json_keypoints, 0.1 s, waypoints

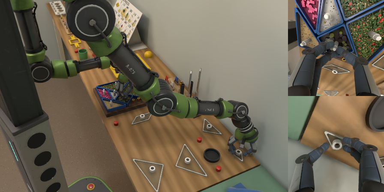R 576 -514 825, 2 5 -100, -40 92 4, 33, tips 0 -26 145, 12 25 146, -12 24 146. L 424 96 863, -17 -4 -99, 98 -7 -16, 0, tips 0 9 145, 12 -12 147, -12 1 144. Base. Camera -276 -827 1774, 53 58 -62, 74 -67 0
{"right": {"points": [573.5, -519.8, 945.1, 586.8, -537.9, 824.2, 565.6, -489.3, 826.3], "thumb": [0.0, -25.7, 145.3], "index": [11.5, 24.5, 146.3], "middle": [-11.5, 24.4, 146.3]}, "left": {"points": [444.5, 100.5, 981.3, 434.3, 95.0, 861.4, 414.6, 96.4, 864.7], "thumb": [0.0, 8.7, 144.8], "index": [11.5, -12.3, 146.7], "middle": [-11.5, 0.8, 144.3]}, "base": [0.0, 0.0, 0.000]}

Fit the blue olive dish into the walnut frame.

{"right": {"points": [574.2, -519.1, 945.8, 587.1, -538.3, 825.1, 565.6, -489.1, 826.9], "thumb": [0.0, -26.1, 145.1], "index": [11.5, 24.3, 146.3], "middle": [-11.5, 25.4, 146.4]}, "left": {"points": [443.7, 100.5, 979.3, 434.7, 95.4, 859.3, 415.0, 96.5, 862.4], "thumb": [0.0, -1.3, 139.6], "index": [11.5, 0.6, 141.4], "middle": [-11.5, 5.7, 142.0]}, "base": [-0.1, -0.5, 0.001]}
